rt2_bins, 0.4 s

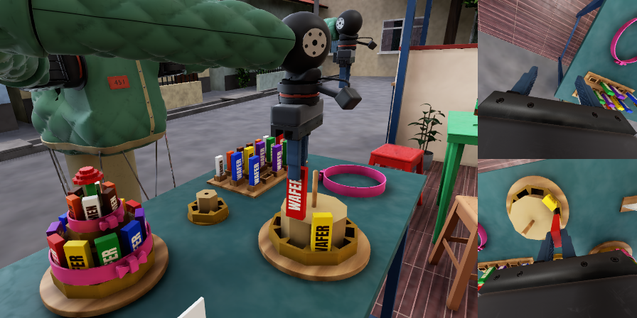R 857 -173 193, 0 0 -100, 3 -100 0, 15. L 716 540 267, 0 0 -100, 12 -99 0, 74. Base. Camera 1057 -617 391, -56 76 -34, 81 58 -4

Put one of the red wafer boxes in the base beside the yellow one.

0 129 127 99 126 128 115 231 128 128 128 128 128 128 83 128 128 128
